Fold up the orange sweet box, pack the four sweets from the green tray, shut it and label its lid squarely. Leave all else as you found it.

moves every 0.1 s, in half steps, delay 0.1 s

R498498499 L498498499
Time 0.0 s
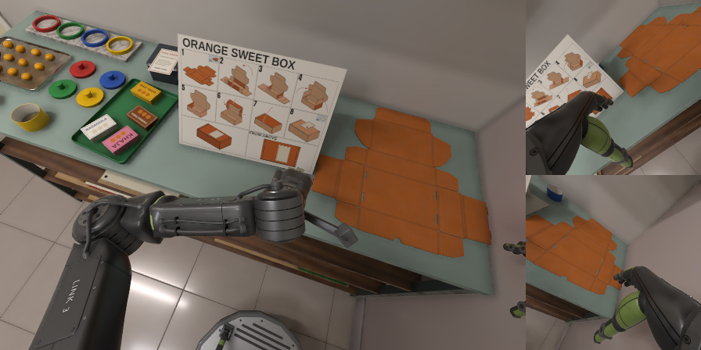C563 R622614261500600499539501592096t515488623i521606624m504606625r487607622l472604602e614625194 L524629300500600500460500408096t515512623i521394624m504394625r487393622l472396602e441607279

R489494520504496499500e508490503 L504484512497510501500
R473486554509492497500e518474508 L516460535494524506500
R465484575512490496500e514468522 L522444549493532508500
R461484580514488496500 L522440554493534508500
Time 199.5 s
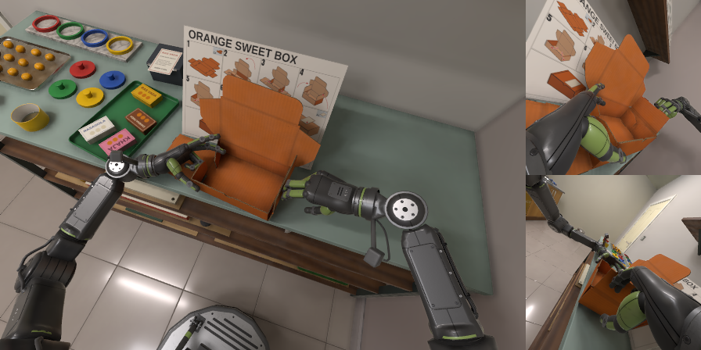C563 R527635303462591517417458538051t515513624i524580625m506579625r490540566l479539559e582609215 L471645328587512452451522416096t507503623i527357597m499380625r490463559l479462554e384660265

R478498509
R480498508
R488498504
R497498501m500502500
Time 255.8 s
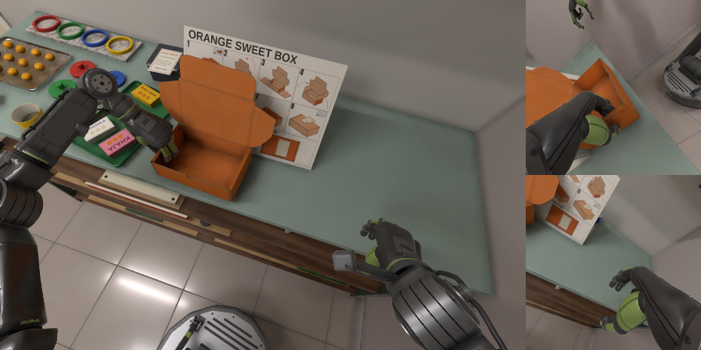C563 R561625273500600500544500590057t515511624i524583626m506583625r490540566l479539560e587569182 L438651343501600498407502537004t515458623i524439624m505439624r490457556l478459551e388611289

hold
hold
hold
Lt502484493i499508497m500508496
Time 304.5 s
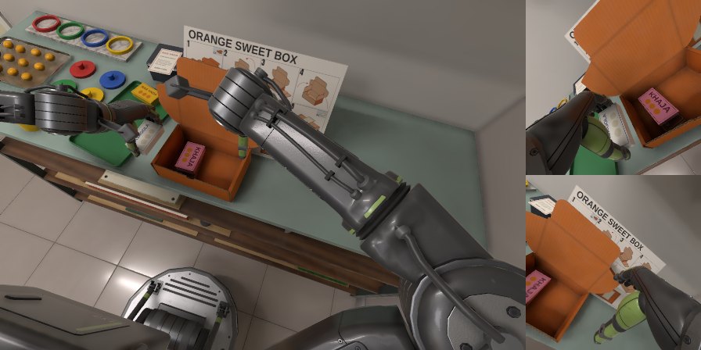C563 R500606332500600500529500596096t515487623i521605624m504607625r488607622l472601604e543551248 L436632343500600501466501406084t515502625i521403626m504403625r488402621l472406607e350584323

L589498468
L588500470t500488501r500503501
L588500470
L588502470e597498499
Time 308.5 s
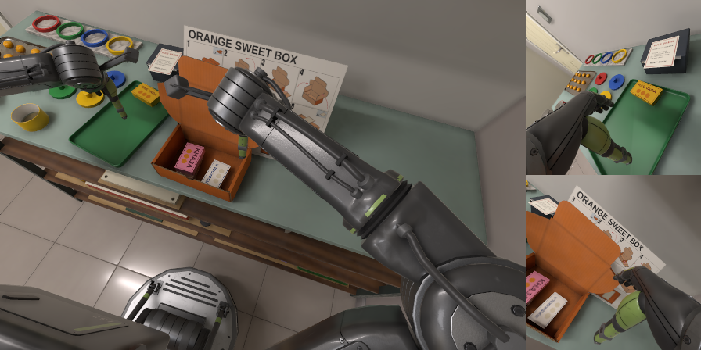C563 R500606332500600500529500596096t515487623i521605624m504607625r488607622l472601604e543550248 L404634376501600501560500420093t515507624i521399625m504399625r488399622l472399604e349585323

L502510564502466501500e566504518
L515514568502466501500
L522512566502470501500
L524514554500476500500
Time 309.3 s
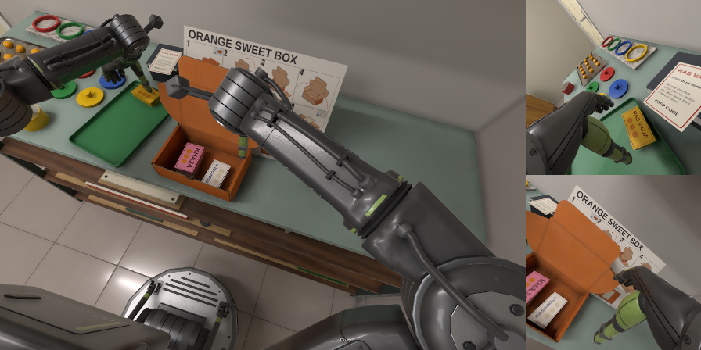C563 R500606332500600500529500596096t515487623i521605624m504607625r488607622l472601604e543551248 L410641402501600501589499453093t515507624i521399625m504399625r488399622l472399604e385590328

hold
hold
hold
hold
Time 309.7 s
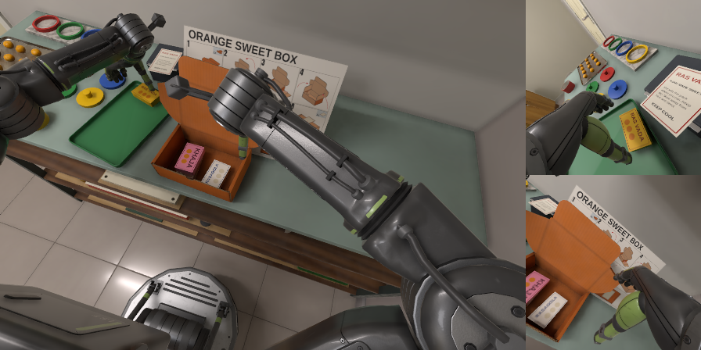C563 R500606331500600500529500596096t515487623i521605624m504607625r488607622l472601604e543551248 L410641403501600501589500455093t515507624i521399625m504399625r488399622l472399604e388590327

L497500497
hold
L497498497
hold
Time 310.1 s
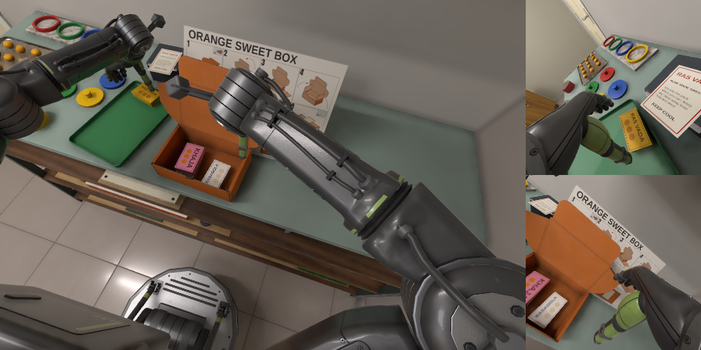C563 R500606332500600500529500596096t515487623i521605624m504607625r488607622l472601604e543551248 L410641403501600501589500455093t515507624i521399625m504399625r488399622l472399604e387590327

hold
L501524509500510500500t500505499i500495499m500494500r500495500l500497498
L506548519500520500500
L505550516500516500500r500496500l500498499
L501540509502508501500m500499500l500499500
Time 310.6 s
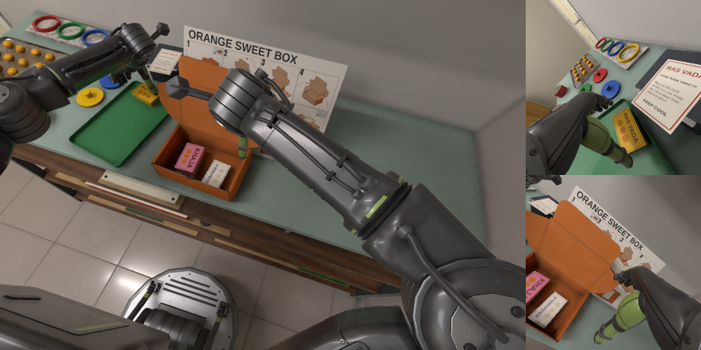C563 R500606332500600500529500596096t515487623i521605624m504607625r488607622l472601604e543551248 L411648406501600501585500447096t515512623i521394624m504394625r487394622l472397602e389593327

L500536500502504501500l500499500
L499532497
L499518497
hold
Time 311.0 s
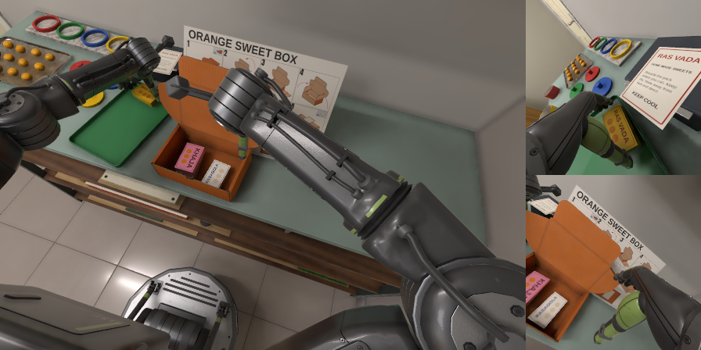C563 R500606332500600500529500596096t515487623i521605624m504607625r488607622l472601604e543551248 L411656407501600501584500445096t515512623i521394624m504394625r487393622l472395602e390598327

hold
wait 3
Lt500485501i500514501m500511500r500511500l501508504
Lt500483501i500515501m500512500r500512500l501509505
Li500513500m500512500r500511500
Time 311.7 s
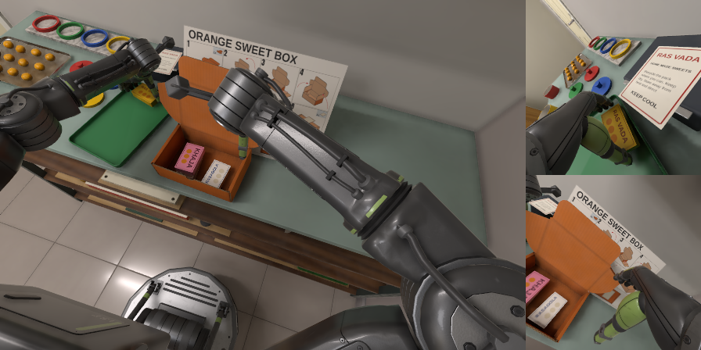C563 R500606332500600500529500596096t515487623i521605624m504607625r488607622l472601604e543551248 L411656407501600502584500445088t515505624i521403626m504400625r488400622l472400604e391599327

Lt500498501i500500501m500499500l500504502
Lt499494501i500504501m500499500r500500499
Lt499487501i500507501m500501500r500501500
Lt500485501
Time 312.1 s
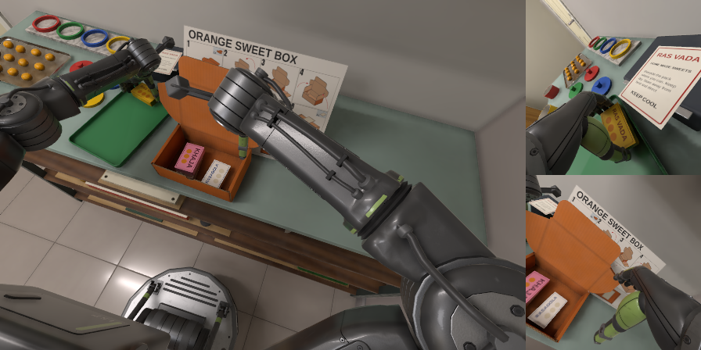C563 R500606332500600500529500596096t515487623i521605624m504607625r488607622l472601604e543551248 L411656407501600502584500445085t515503624i521404625m504402625r487403621l472405607e391599327

Lt500485501i500509501m500504500r500503501l500502501
hold
Lr500502500
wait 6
L497496495
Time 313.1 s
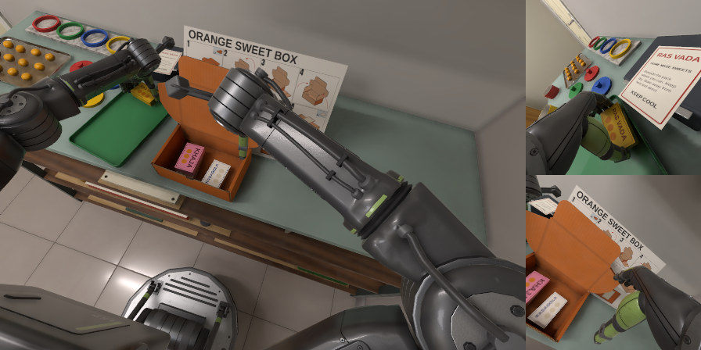C563 R500606332500600500529500596096t515487623i521605624m504607625r488607622l472601604e543551248 L411656407501600502584500445083t515501624i521404625m504403625r487403621l472407608e391599327

hold
hold
hold
L497454497
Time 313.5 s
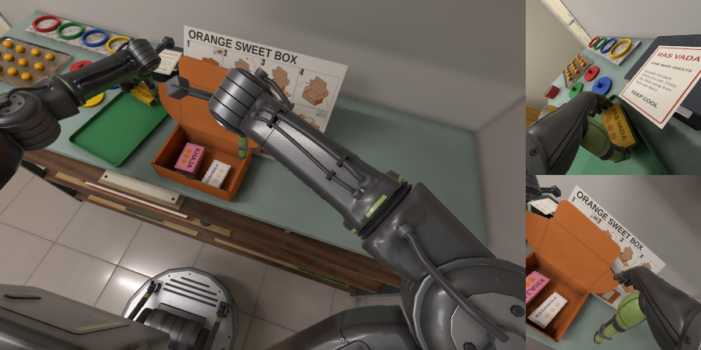C563 R500606332500600500529500596096t515487623i521605624m504607625r488607622l472601604e543551248 L411656407501600502584500445083t515501624i521404625m504403625r487403621l472407608e390599327

L496414494
Re499498502 L494400487500502500500e473444504
L493410477500506500500e459448503
L485436461500510500500e432462503
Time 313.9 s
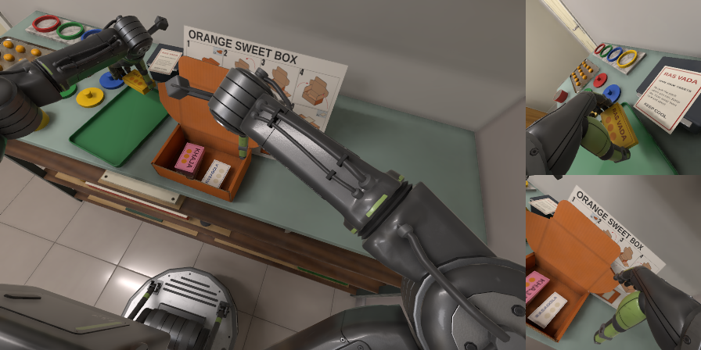C563 R500606332500600500529500596096t515487623i521605624m504607625r488607622l472601604e543551248 L410639405500600502583501444083t515501624i521404625m504403625r487403621l472407608e386591328

L480470447498514499500
L474484439498518499500
L470486425500522500500
L470492412500528500500t501486501i499510501r501503501
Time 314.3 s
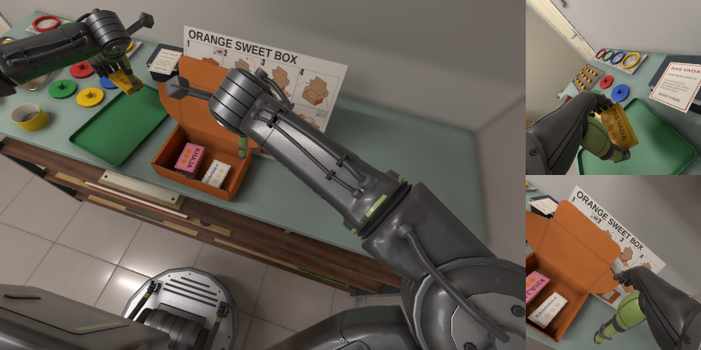C563 R500606332500600500529500596096t515487623i521605624m504607625r488607622l472601604e543550248 L405632391500600502574501433083t515501624i521404625m504403625r487403621l472407608e362585326

L479494411498532499500e410492474
L492496415498534499500
L508498427499536502500r500501500
L519498437499536502500
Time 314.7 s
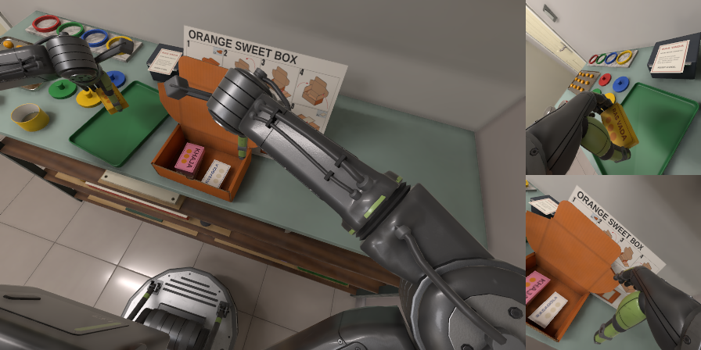C563 R500606331500600500529500596096t515487623i521605624m504607625r488607622l472601604e543551248 L402631375501600502558501418083t516501624i521404625m504403625r488404622l472407608e348584322

L525498443498536499500
L528498446498538499500
L528498448500536500500
L530498447500536500500
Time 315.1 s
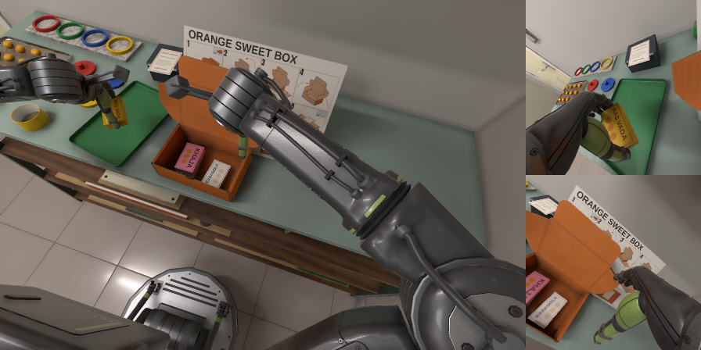C563 R500606332500600500529500596096t515487623i521605624m504607625r488607622l472601604e543551248 L408631363501600502532501405083t516501624i521404625m504403625r488403622l472407608e341584319

L537498445500536500500
L547500446499536502500e507494504
L561500449499534502500e527492513
R501498498 L575498453500532500500e546494520
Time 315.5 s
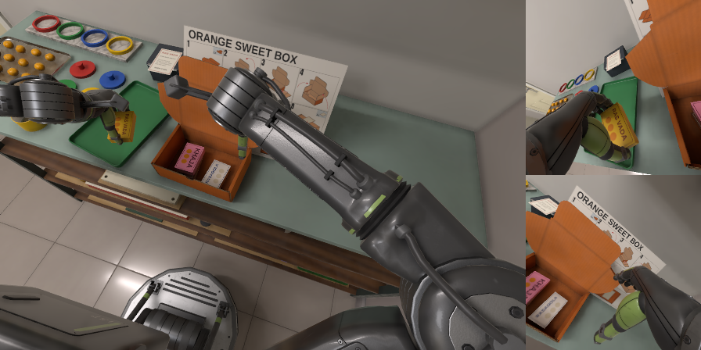C563 R500606332500600500529500596096t515487623i521605624m504607625r488607622l472601604e543551248 L417632351500600502506502400083t516501624i521404625m504403625r488403622l472407608e341584319

L587500461500524500500e559496526
L591498467500518500500e575496527
L592498472500516500500e583494523
L591498473500516500500t499486501i500510501r500502500
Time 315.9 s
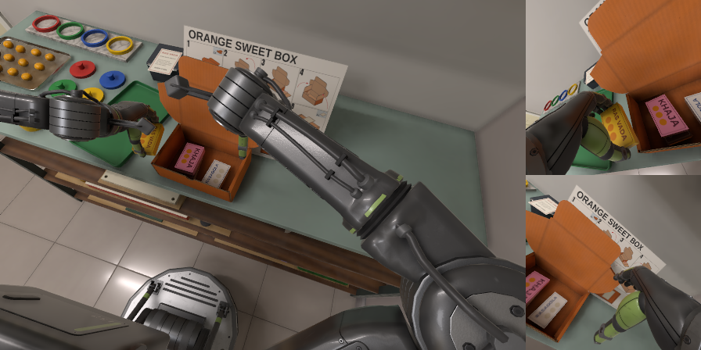C563 R500606332500600500529500596096t515487623i521605624m504607625r488607622l472601604e543550248 L437632343500600502488502401083t516501624i521404625m504403625r488403622l472407608e354583324

L591498473500516500500
L592500472501516498500
L592500472501514498500e583502504
L587498472500514500500e580498499
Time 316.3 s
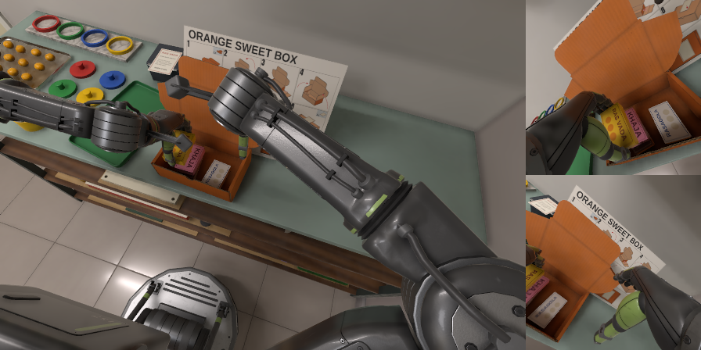C563 R500606332500600500529500596096t515487623i521605624m504607625r488607622l472601604e543550248 L457632338501600501476501403083t515501624i521404625m504403625r487403622l472407608e372583328

L578498475500514500500e569498496
L563500481501512498500e557502494
L539504490e535502495
L520512498501504498500e522508497
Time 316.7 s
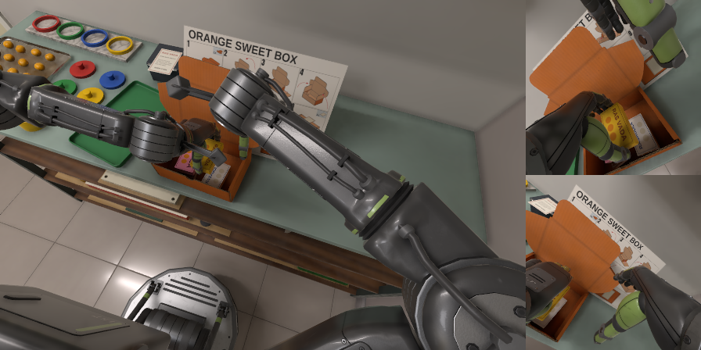C563 R500606331500600500529500596096t515487623i521605624m504607625r488607622l472601604e543550248 L474633333500600501467501406083t515501624i521404625m504403625r487403622l472407608e388582327

L509524503
L504528506
L501518504
hold
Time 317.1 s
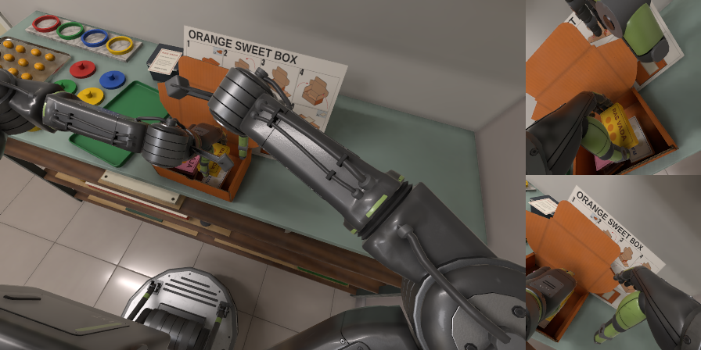C563 R500606332500600500529500596096t515487623i521605624m504607625r488607622l472601604e543550248 L476638334501600501466501406083t515501624i521404625m504403625r487403622l472407608e391585327

hold
hold
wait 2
L497498501
hold
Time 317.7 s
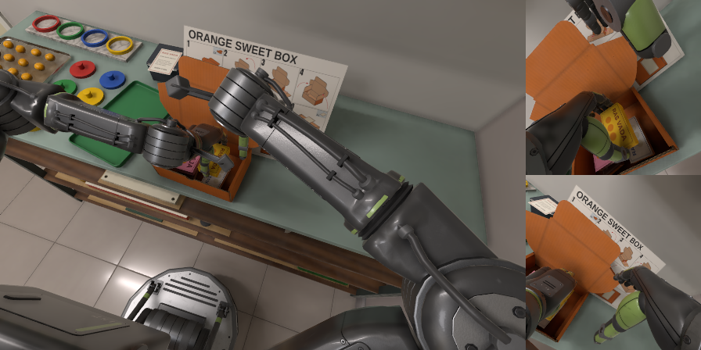C563 R500606332500600500529500596096t515487623i521605624m504607625r488607622l472601604e543550248 L476639334501600501466502406083t515501624i521404625m504403625r487403622l472407608e391586327

hold
L496498499
L496510499
L496522499
L497528497
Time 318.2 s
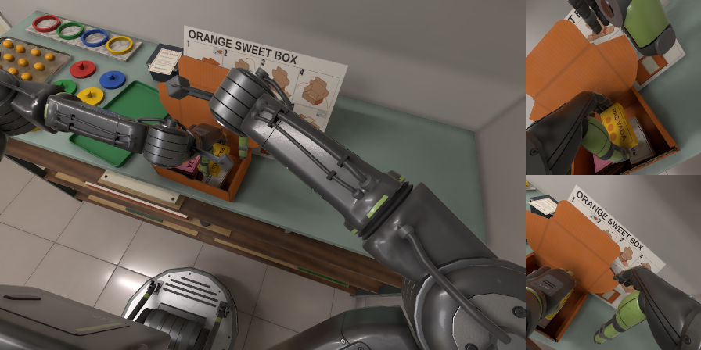C563 R500606331500600500529500596096t515487623i521605624m504607625r488607622l472601604e543550248 L476640335501600501466502406083t515501624i521404625m504403625r487403622l472407608e391586327

L497526497
L497522495
L496520494
L496520494
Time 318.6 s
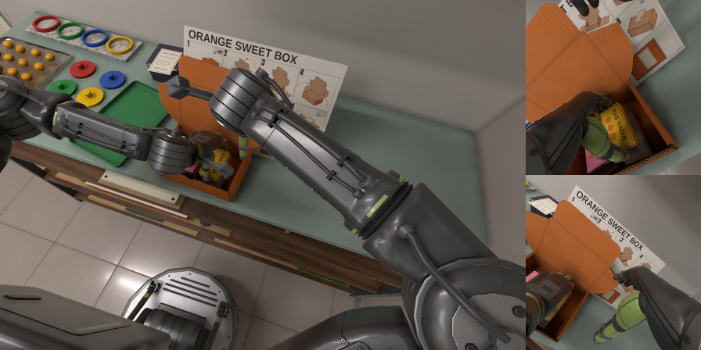C563 R500606332500600500529500596096t515487623i521605624m504607625r488607622l472601604e543550248 L476646334501600501466502406083t515501624i521404625m504403625r487403622l472407608e391590327

L497516497
L497514497
L497512497
L497506497
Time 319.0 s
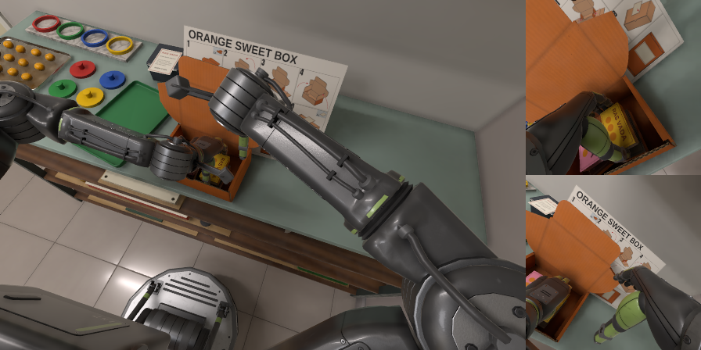C563 R500606332500600500529500596096t515487623i521605624m504607625r488607622l472601604e543550248 L475650334501600501466501406083t515501624i521404625m504403625r487403622l472407608e391593327

hold
hold
L498498499
hold
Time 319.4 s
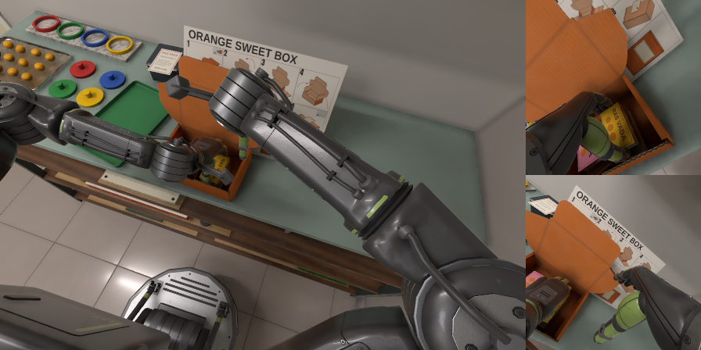C563 R500606331500600500529500596096t515487623i521605624m504607625r488607622l472601604e543550248 L475651333501600501466501406083t515501624i521404625m504403625r487403622l472407608e391593327

hold
Lt501486501
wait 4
R501498496501500503500t500501500i500499500m500498500r500499500l500501500 Li500509501m500503500
R519506487504500514500t500512501i500488501m500487500r500488500l500489505 Lt501494501i500504501m500501500r500501500
R537514477508500526500t500514501i500486501l500490505 L498500499t500501500i500499500m500499500r500499500
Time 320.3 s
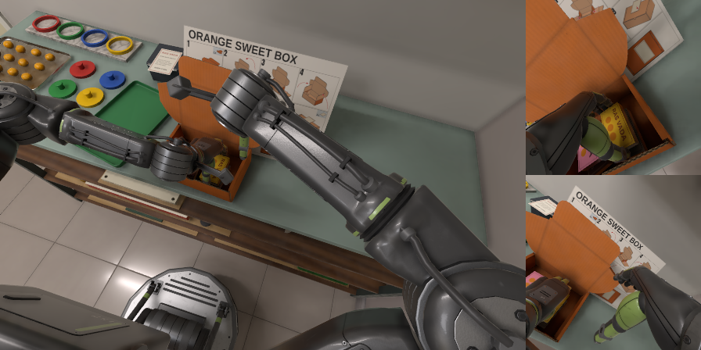C563 R501606331498600501529500596096t515489623i521604625m504605625r488606622l472601604e543551248 L475651334501600501466501406083t515501624i521404625m504403625r487403622l472407608e391593327

R547516472511500531500t500515501i500487500m500488500r500489500l500491504 Lt499502500i500498500m500497500r500497500l500498499
R547516472511500531500t500513500i500489500m500488500r500489500l500488502 Lt499503500i500497500m500496500r500496500l500497499
R546516471510500533500t500513500i500488500m500488500r500489500l500488500 Lt500502500m500498500r500498500
R545518473510500533500t500513500i500488500m500488500r500489500l500490500 L496494499m500501500l500494497
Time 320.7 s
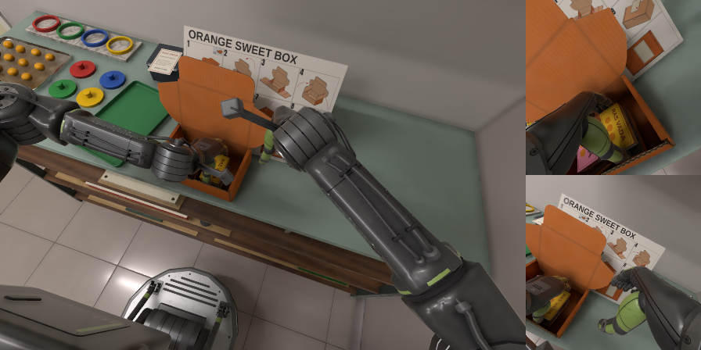C563 R511610326475596508529500596064t515507624i521586625m504588625r488589622l472585610e555564234 L476651333501600501466501406090t515505624i521401625m504400625r487400622l473407608e391593327

R544518475511502531500t500512500i500488500m500488500r500488500l500491499 L496480499m500501500l500495498
R542516474509502530500t500510500i500488500m500488500r500488500l500495500 L497462501
R525508483506500519500t500509500i500495500m500489500r500488500l500495500 L499452502
Rt500502500i500495500m500495500r500495500l500496500 L497446501
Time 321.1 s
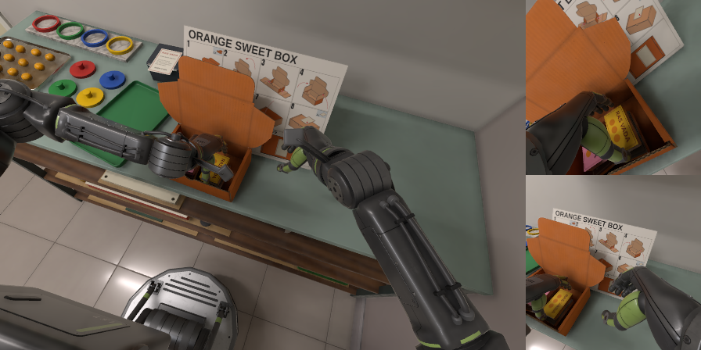C563 R519614321453587515530500595035t515521624i521571626m504572625r488574622l472574609e560578219 L476646334501600501466502406090t515505624i521400625m504401625r487400622l473402606e391592327

Rt500503500m500497500r500495500 L497436503i500501500
R496498501 L497434503e499460497
Rt501512497i500493498m500496499l500499500 L497456501
Rt501504499i500497499m500499500
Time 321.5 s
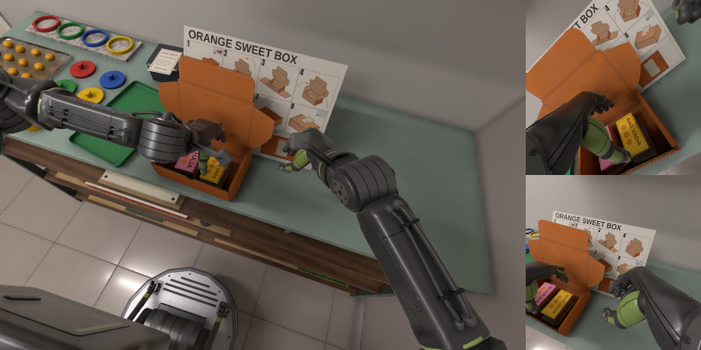C563 R519614321452587515530499596027t515525624i521567625m504568625r488568622l472570609e561579217 L476633335501600501466502406089t515505624i521401625m504401625r487400622l473402605e390585327

Rt500499500i500501500
L498498499
L497492501t500493500i500507500m500506500r500506500l500505502
L490462511t500487500i500513500m500512500r500512500l500511504
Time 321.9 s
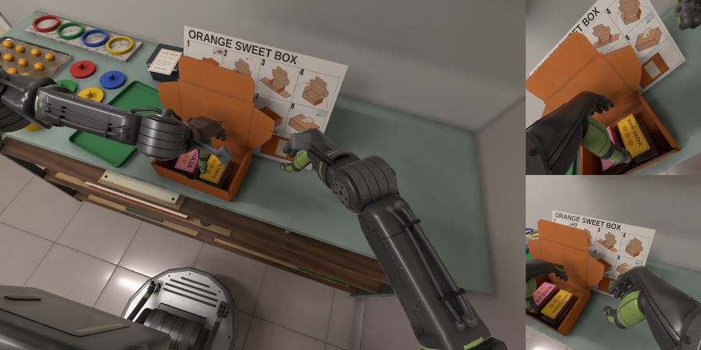C563 R520614321452587515530499595025t515527624i521567625m504567625r488568622l472570609e561580217 L476632335501600501466501406089t515505624i521402625m504401625r487400622l473402606e390583326

L480430521t500487500i500512500m500512500r500512500l500511503
L477414526497500501500t500488500i500512500m500512500r500512500l499512501
L478414527t500488500i500512500m500512500r500512500l499507499
L478414527t500488500i500512500m500512500r500512500
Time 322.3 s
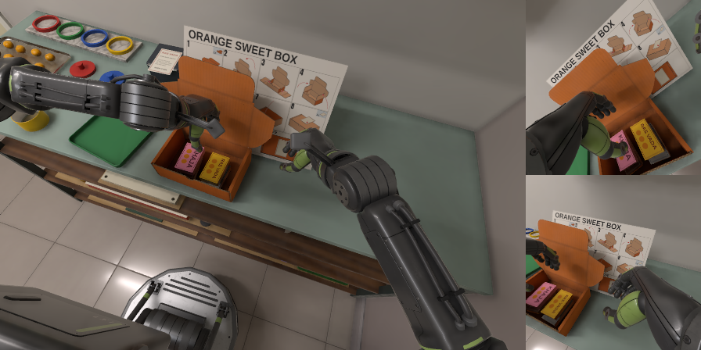C563 R520614320452587515530499596025t515527624i521567625m504567625r488568622l472570609e561579217 L472618340500600500466500406058t515490624i521418625m504416625r487416622l473419611e387578326

L478414527t500490500i500510500m500512500r500512500l500507499e486456491
L478412527497500501500t500493500i500505500m500505500r500505500l500504500
L478414528t500498500i500503500m500504500r500504500l500505500
L483422539t500501500i500501500m500501500
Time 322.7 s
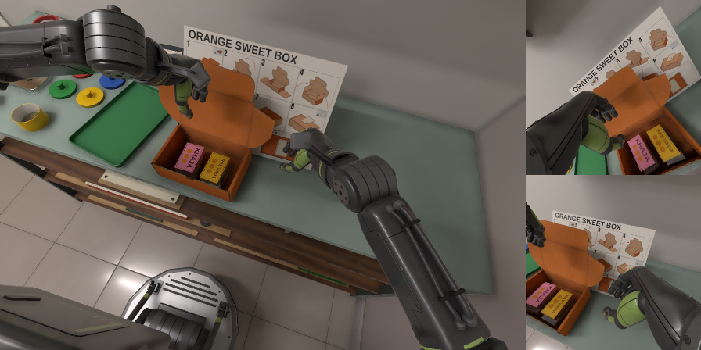C563 R520614321452587515530499595025t515527624i521567625m504567625r488568622l472570609e561579217 L468599346500600499466499406035t515478624i521429625m504428625r487428622l472426609e384569324

L489432551498500499500t500495499i500504499m500503499
L501458566496500501500t500498500i500501500m500501500
L514482578t500493499i500503500m500502500
L522500585497500501500t500501500i500498500m500500501
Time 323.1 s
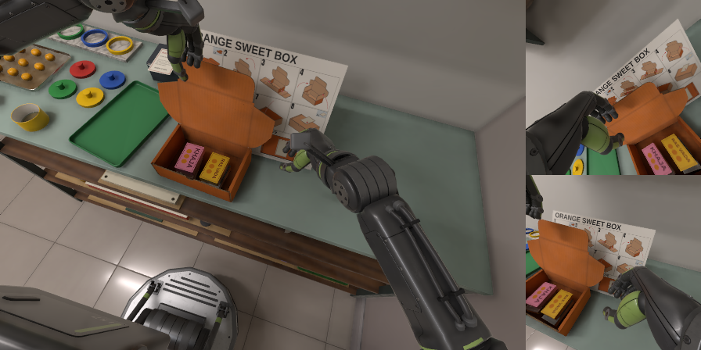C563 R520614320452587515530499595025t515527624i521567625m504567625r488568622l472570609e561579217 L468587359499600496466496406030t515476624i521431625m504430625r488429622l472428609e387564322

L522508581497500501500
L511506548i500498500m500499500
L502500513
hold
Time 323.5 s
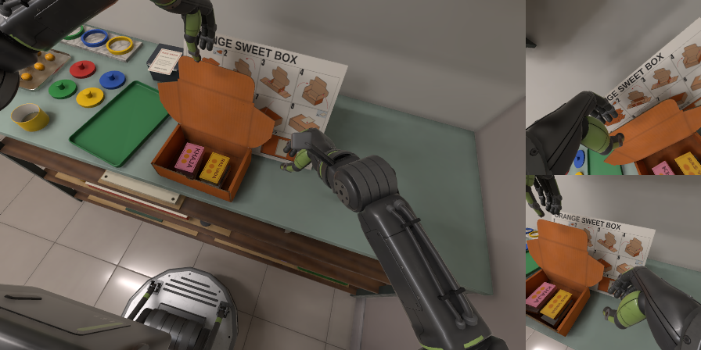C563 R520614321452587515530500595025t515527624i521567625m504567625r488568622l472570609e561579217 L472589372498600494465494406031t515476624i521430625m504430626r488429622l472428609e398565320

hold
hold
hold
L499500497
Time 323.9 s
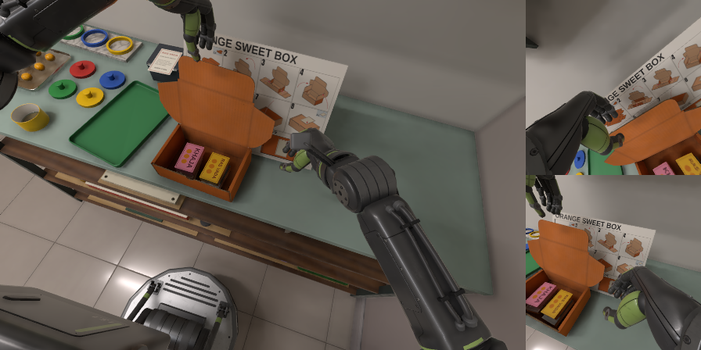C563 R520614320452587515530499595025t515527624i521567625m504567625r488568622l472570609e561579217 L472588373499600495466495406031t515476624i521430625m504430625r488429622l472428609e398565320

L497500497
hold
hold
hold
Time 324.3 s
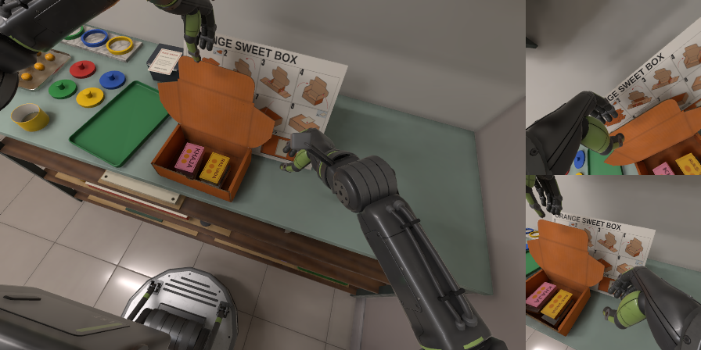C563 R520614321452587515530499595025t515527624i521567625m504567625r488568622l472570609e561579217 L472589372499600495466495406031t515476624i521430625m504430625r488429622l472428609e398565321

L497510495t500496500i500504500m500505500r500505500l500505500
L497520491497500501500e495506503
L496524488i500504500e494508504
L496522488497500501500i500501500r500502500e494510504
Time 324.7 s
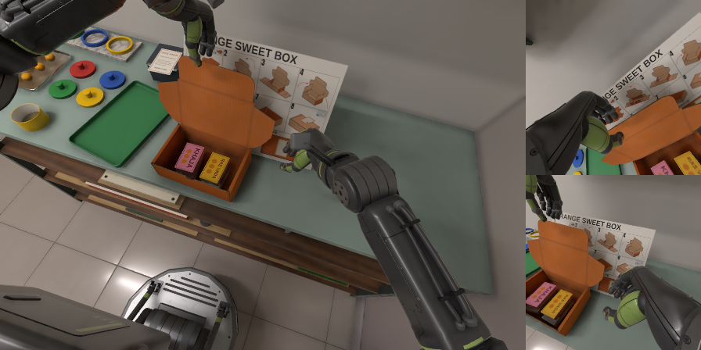C563 R520614321452587515530499595025t515527624i521567625m504567625r488568622l472570609e561579217 L472592371498600494466494406024t515473624i521433625m504434625r488433622l472432609e397566321

L495524490496500501500t501488497i500506498m500504498e494512504
L495520490t500497500i500502500m500502500
L496512492t501489497i500506499m500504499
Lt500501501i500499501m500500501
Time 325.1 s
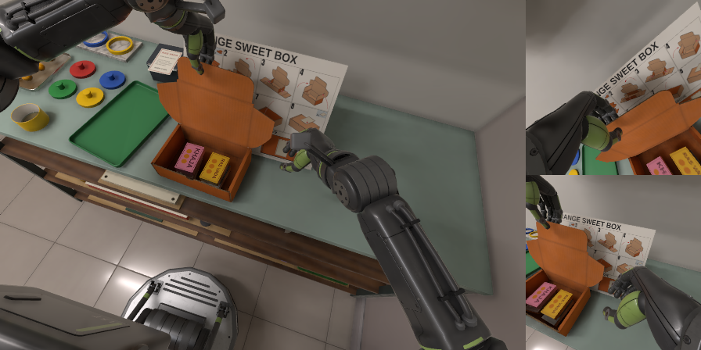C563 R520614321452587515530499595025t515527624i521567625m504567625r488568622l472570609e561580217 L471597369498600492466492406015t516467623i521437625m504437625r488435622l472433609e395568322

Lt499505502i500498501m500498501
L497498497m500497501
hold
Lt500495500i500505500m500506500r500505500l500505500
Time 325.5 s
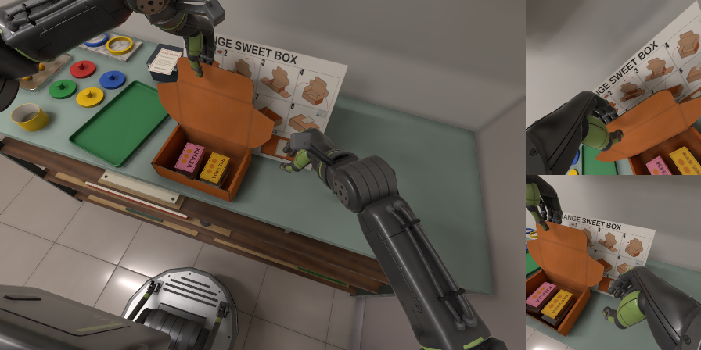C563 R520614321452587515530499595025t515527624i521567625m504567625r488568622l472570609e561580217 L471597369498600492466492406019t515470625i521436625m504436626r488435622l472433609e395569323

Lm500506500
Lt500494500i500506500m500506500r500505500l500505500
L497498497t500495500i500506500m500506500r500505500l500506500
Lt500495500i500506500m500506500r500505500l500505500
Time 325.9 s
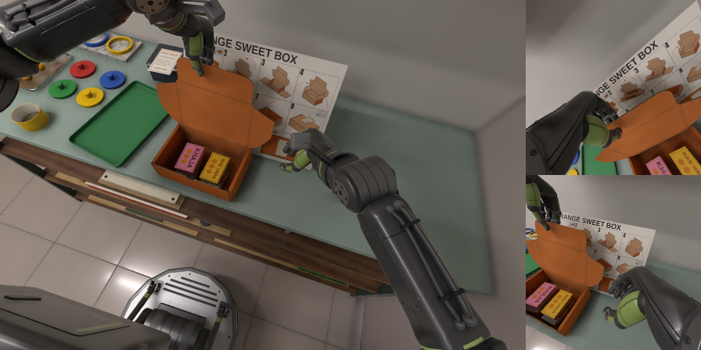C563 R520614321452587515530499595025t515527624i521567625m504567625r488568622l472570609e561580217 L471597369498600492466492406008t515464625i521442626m504442626r488440622l472438609e395569323

L495498496t500495500i500506500m500506500r500505500l501506500
L495496496502500501500t500495500i500505500m500505500r500505500l501506500
Lt500495498i500503498m500502498r500508500l500507500
L497498497t501487495i500506497m501503497
